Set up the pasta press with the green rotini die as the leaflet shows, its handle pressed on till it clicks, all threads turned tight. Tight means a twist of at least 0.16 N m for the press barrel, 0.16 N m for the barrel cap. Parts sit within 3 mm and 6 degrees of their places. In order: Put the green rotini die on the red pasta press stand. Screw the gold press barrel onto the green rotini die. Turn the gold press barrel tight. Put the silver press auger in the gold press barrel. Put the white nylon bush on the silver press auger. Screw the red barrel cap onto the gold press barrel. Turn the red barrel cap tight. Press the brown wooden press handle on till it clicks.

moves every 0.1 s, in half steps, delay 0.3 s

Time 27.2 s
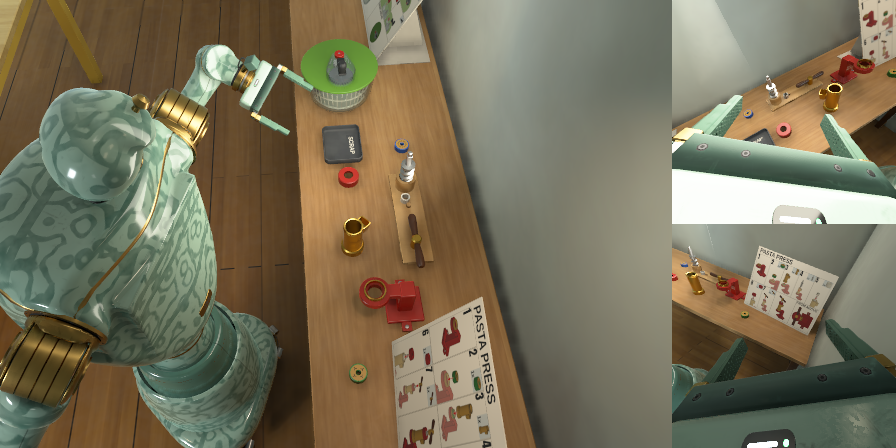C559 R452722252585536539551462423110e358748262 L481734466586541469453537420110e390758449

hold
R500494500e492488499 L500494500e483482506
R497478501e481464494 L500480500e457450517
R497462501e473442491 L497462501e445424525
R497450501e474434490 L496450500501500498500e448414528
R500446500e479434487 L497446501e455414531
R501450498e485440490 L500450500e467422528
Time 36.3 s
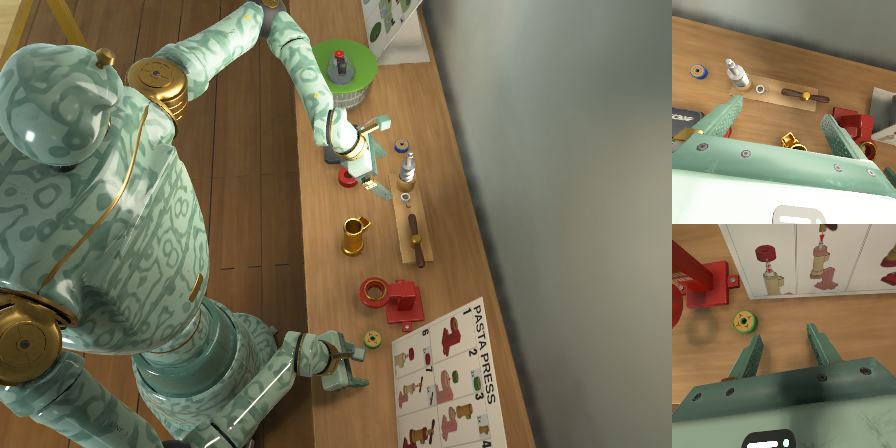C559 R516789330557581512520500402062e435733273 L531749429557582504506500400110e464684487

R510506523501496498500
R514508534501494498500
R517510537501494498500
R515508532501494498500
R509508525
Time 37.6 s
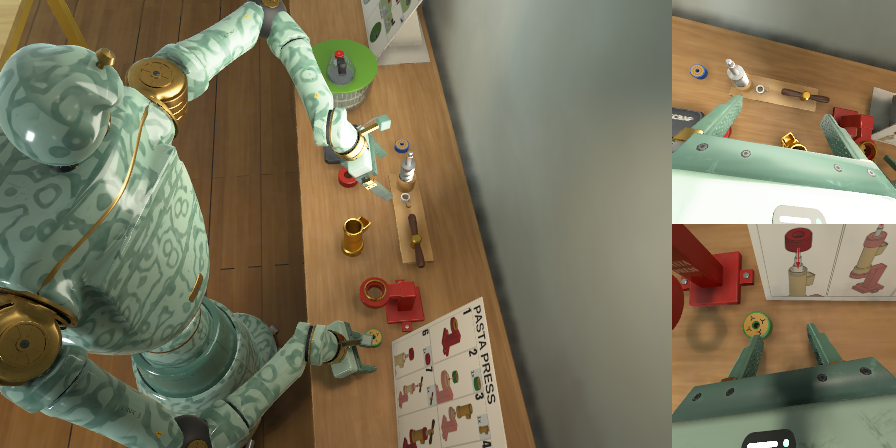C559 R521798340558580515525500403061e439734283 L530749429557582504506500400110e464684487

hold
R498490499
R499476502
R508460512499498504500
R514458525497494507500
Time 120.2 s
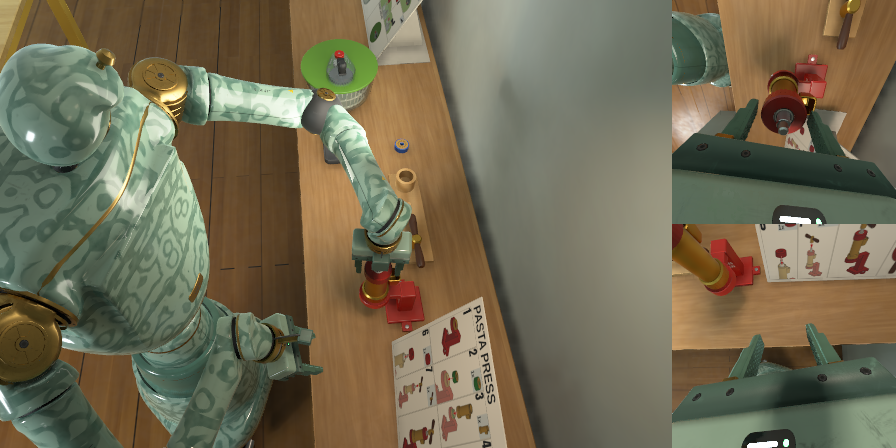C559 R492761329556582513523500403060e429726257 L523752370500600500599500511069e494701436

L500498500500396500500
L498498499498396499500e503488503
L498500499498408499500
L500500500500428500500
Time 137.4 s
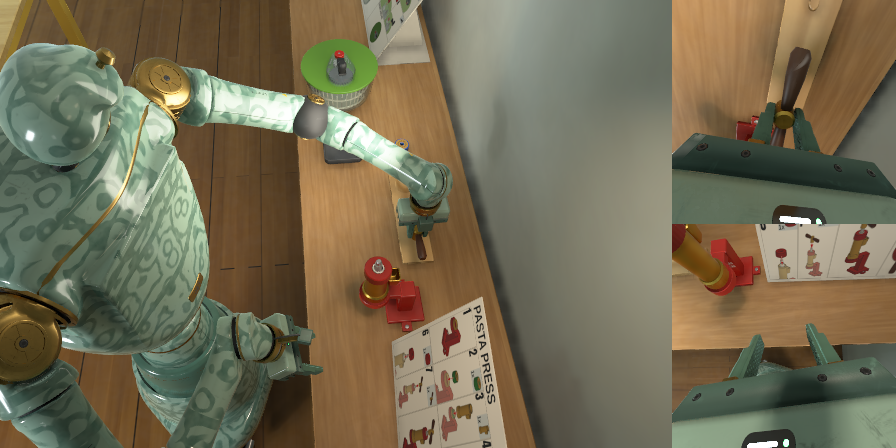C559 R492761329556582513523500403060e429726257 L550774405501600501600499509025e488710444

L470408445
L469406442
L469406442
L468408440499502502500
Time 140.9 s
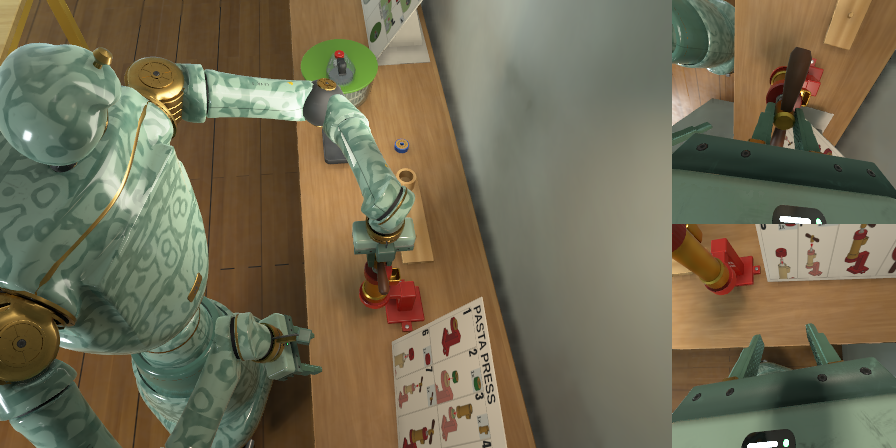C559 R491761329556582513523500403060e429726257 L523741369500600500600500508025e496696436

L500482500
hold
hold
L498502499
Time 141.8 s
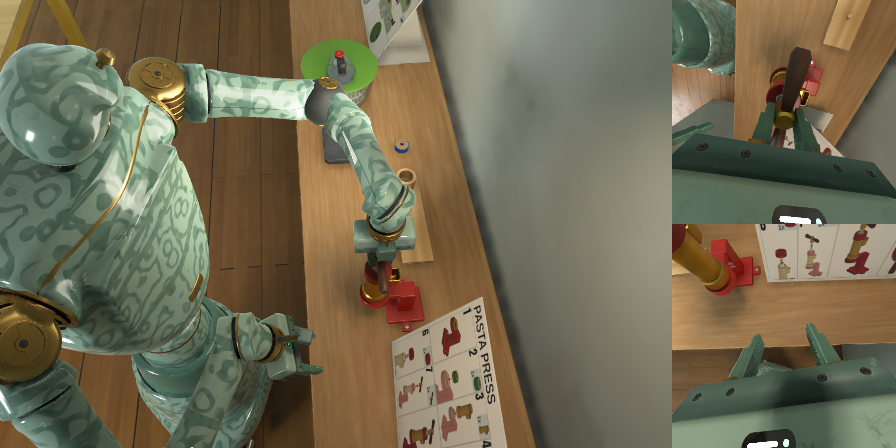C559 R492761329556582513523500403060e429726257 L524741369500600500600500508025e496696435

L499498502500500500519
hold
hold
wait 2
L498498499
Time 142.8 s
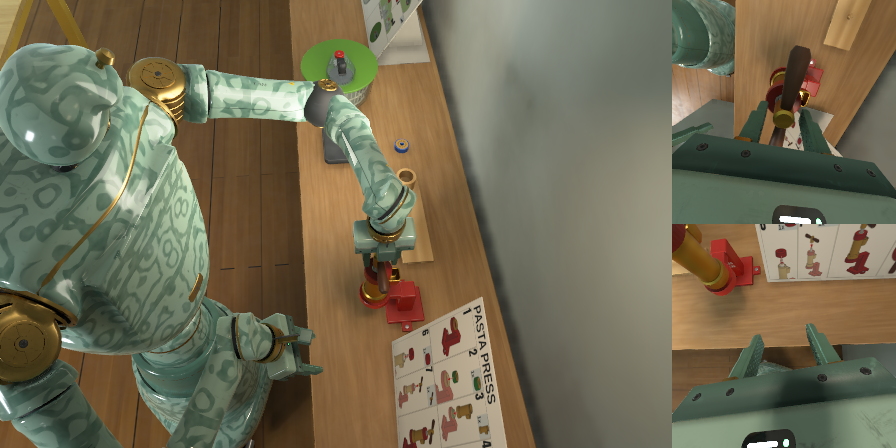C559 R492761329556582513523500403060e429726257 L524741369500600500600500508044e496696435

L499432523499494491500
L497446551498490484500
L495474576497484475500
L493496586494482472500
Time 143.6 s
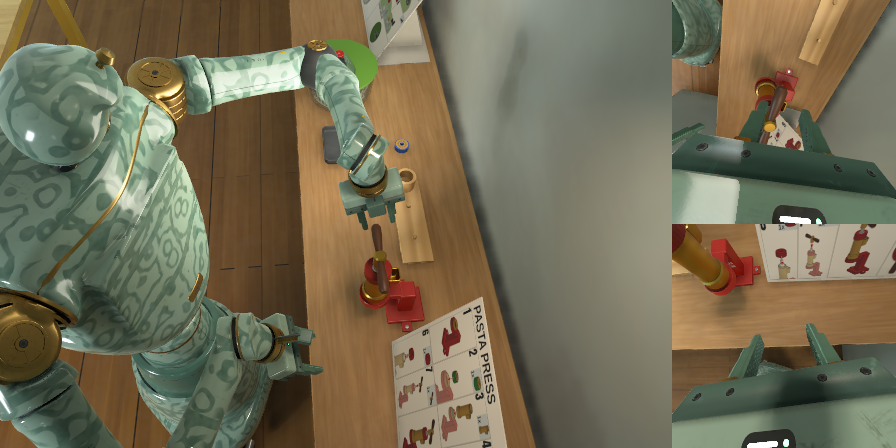C559 R492761329556582513523500403060e429726257 L522728389523597498595478522044e490689458

L497556568490482470500
L496554563492484473500
L497544557490486477500
L498532542492490482500
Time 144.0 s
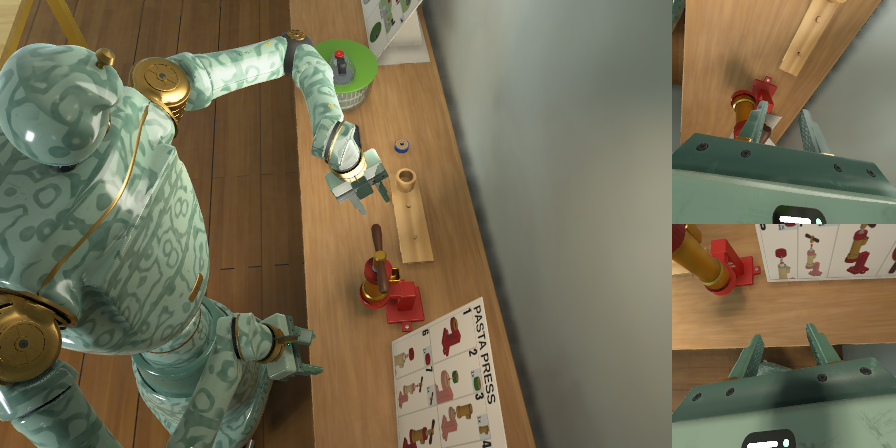C559 R492761329556582513523500403060e429726257 L522739404544590496584460537044e476697475

L498522527494494487500
L498512514
hold
hold
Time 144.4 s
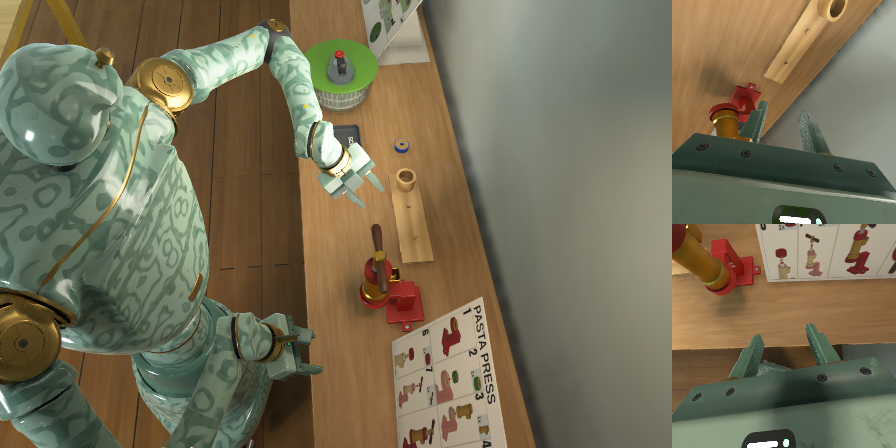C559 R492761329556582513523500403060e429726257 L521746413557582495574452546044e465697484

hold
hold
hold
hold
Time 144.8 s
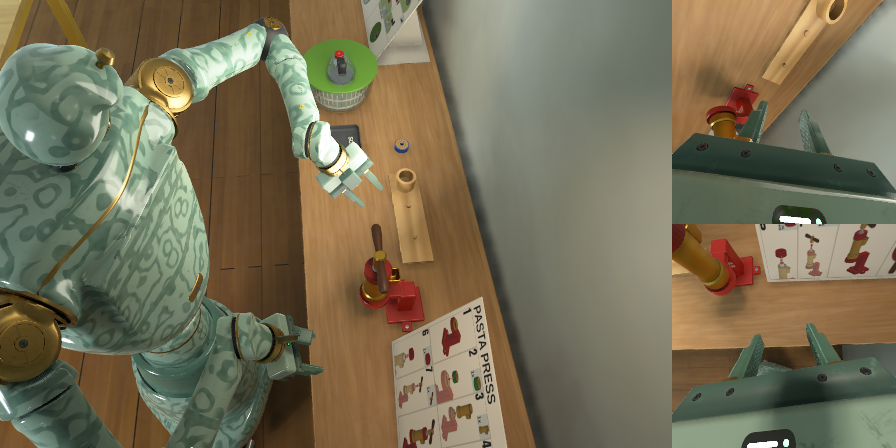C559 R492761329556582513523500403060e429726257 L521747414557582495574451547044e465697484

hold
hold
hold
hold
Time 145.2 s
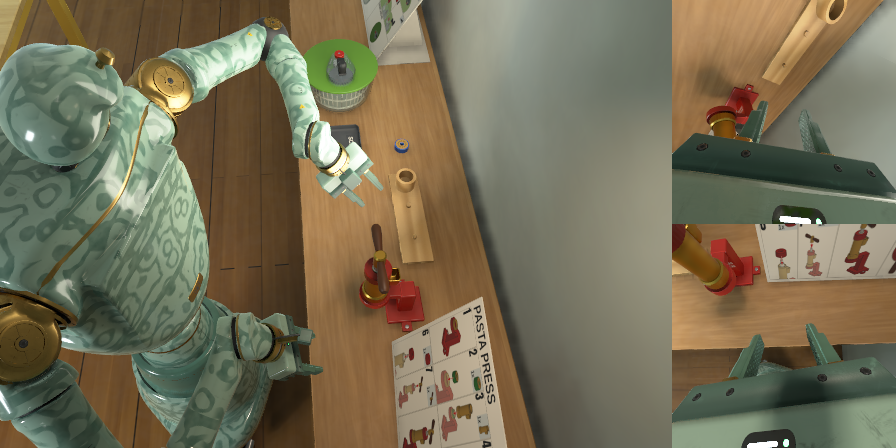C559 R492761329556582513523500403060e429726257 L521747414557582495574451547044e465697484

hold
hold
hold
hold
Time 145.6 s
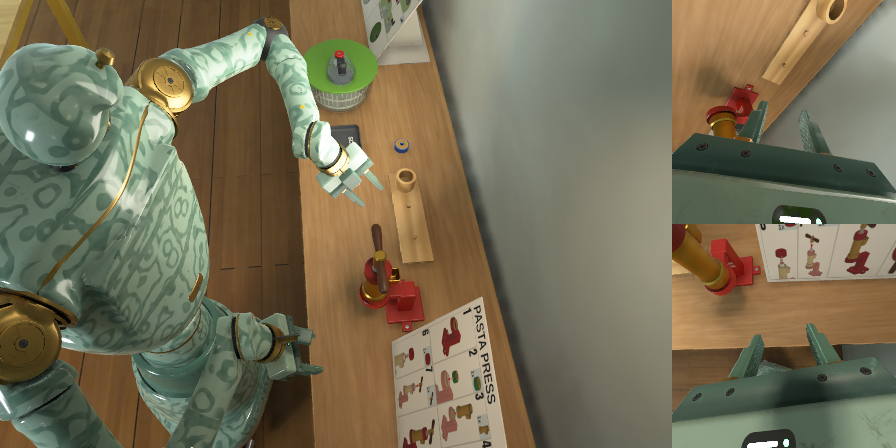C559 R492761329556582513523500403060e429726257 L521747414557582495574451547044e465697484

done
